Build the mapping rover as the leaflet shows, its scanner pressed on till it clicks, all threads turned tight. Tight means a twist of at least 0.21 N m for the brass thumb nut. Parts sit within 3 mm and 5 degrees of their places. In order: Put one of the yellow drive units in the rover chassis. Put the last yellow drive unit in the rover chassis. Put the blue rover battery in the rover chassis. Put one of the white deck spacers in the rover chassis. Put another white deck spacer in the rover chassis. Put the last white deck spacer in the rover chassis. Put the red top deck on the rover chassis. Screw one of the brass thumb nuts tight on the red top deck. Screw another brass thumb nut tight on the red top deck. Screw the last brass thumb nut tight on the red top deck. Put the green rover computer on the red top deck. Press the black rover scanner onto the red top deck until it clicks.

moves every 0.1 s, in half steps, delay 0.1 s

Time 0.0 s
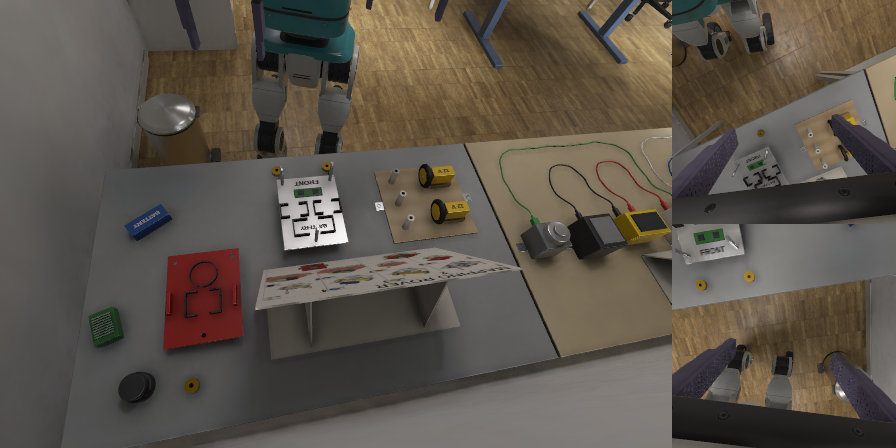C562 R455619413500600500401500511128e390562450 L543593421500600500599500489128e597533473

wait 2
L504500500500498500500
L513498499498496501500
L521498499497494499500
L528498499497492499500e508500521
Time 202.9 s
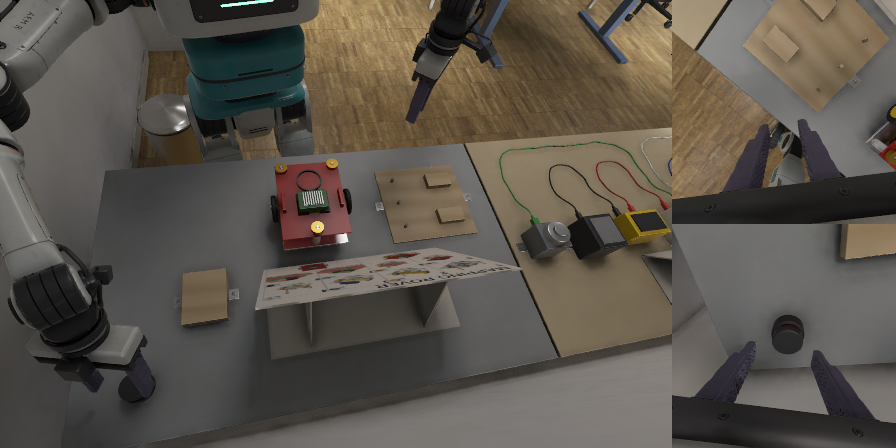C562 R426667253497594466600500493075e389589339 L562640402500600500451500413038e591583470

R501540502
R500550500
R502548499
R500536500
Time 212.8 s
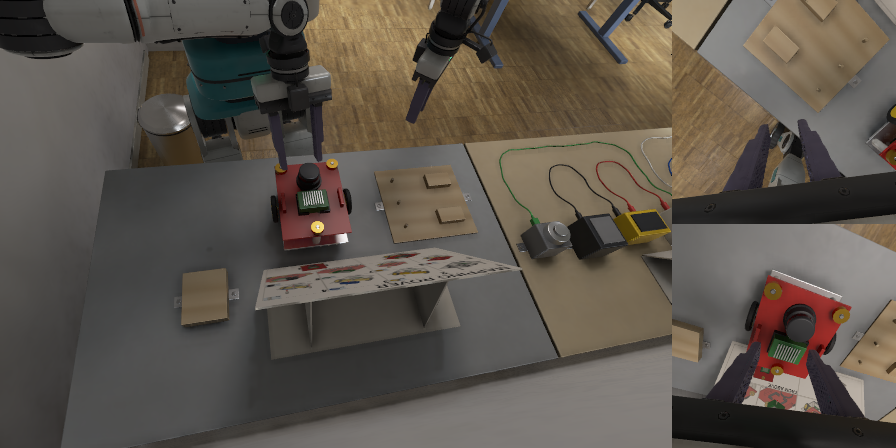C562 R493634354511595472594499533063e414560345 L562640402500600500451500413038e591583470

R416476449512528504500
R411484452514530503500
R406492460513530501500
R403498466513530501500
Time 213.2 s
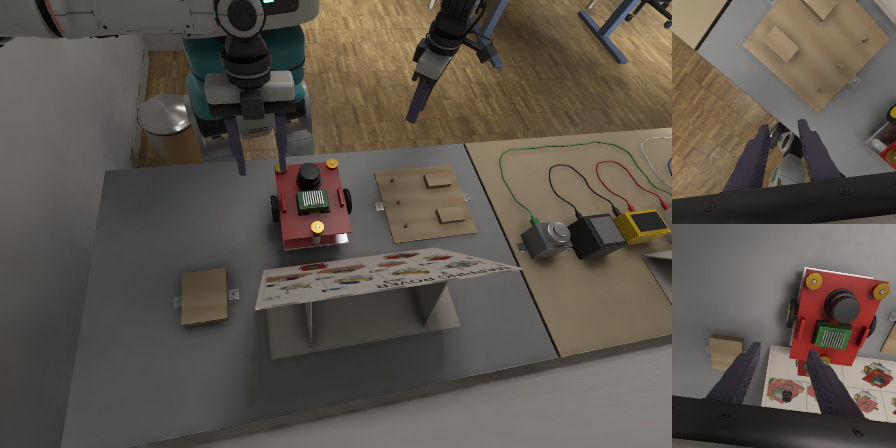C562 R476629344504598478599499515063e400561343 L562640402500600500451500413038e591583470

R400504473513530501500
R400508480513530501500
R400512487513530501500e413518524
R400518495513530501500e415520530
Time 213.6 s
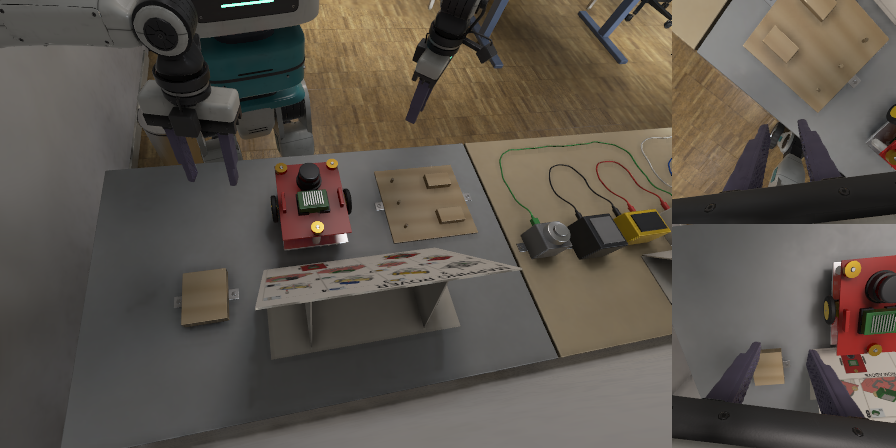C562 R452630338500599489599499489063e374566347 L562640402500600500451500413038e591583470

R404524501512528500500e414526535
R409530505511526498500
R424534507509522499500
R446538508507514500500
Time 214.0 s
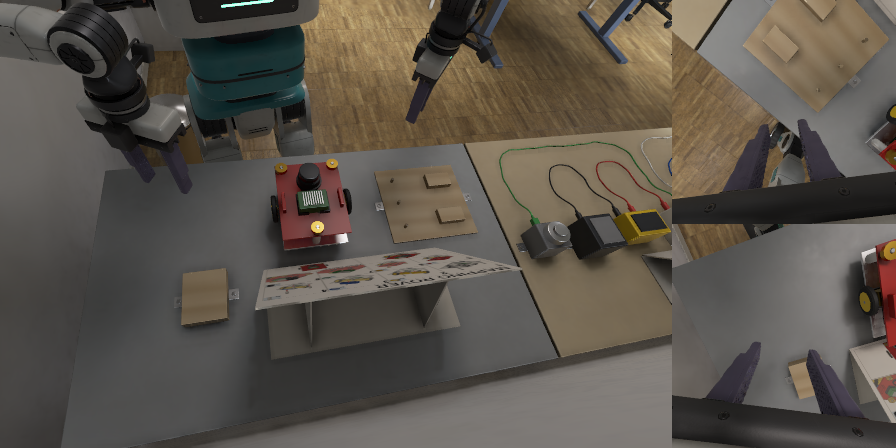C562 R431635338500600498595499469063e356573355 L562640402500600500451500413038e591583470

R470530505503508501500
R488514500
hold
hold
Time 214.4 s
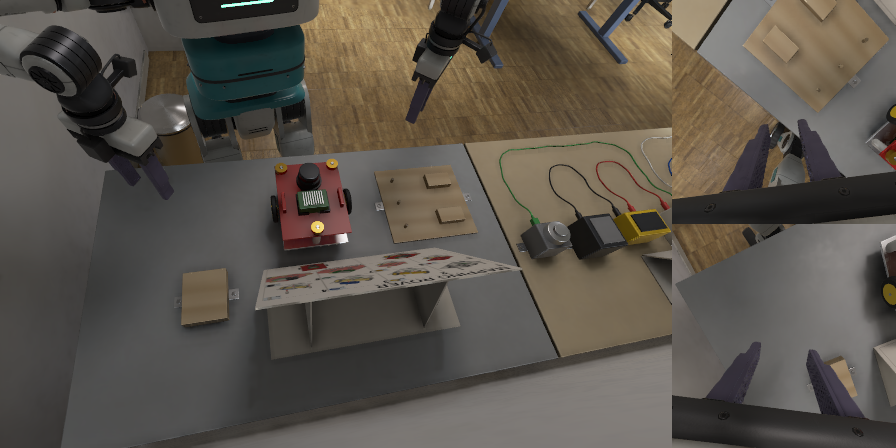C562 R426640339500600500593500464063e353576358 L562640402500600500451500413038e591583470

hold
hold
hold
hold
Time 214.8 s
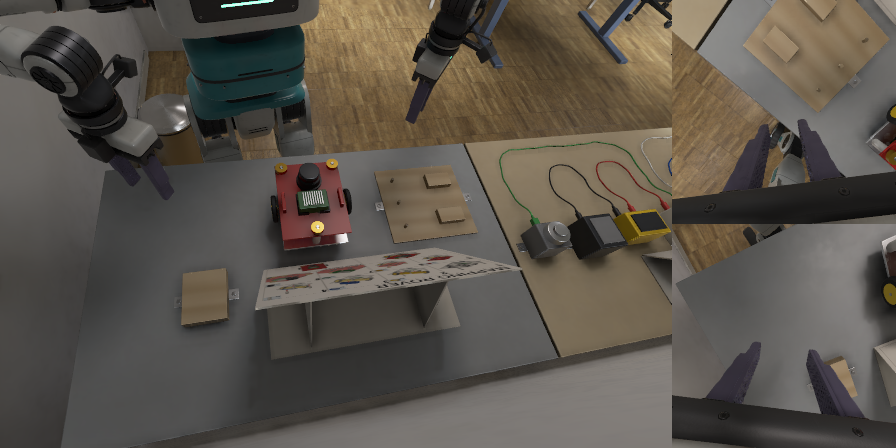C562 R426640339500600500593500464063e353576357 L562640402500600500451500413038e591583470

hold
hold
hold
hold
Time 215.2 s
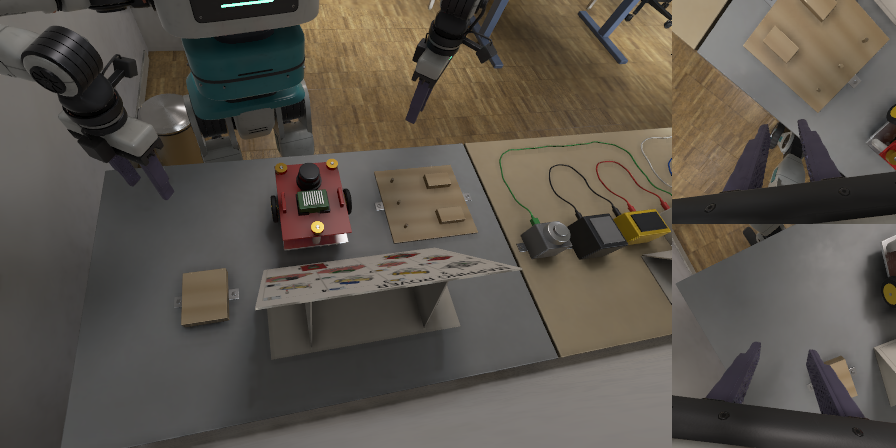C562 R426640339500600500593500464063e353576357 L562640402500600500451500413038e591583470

done
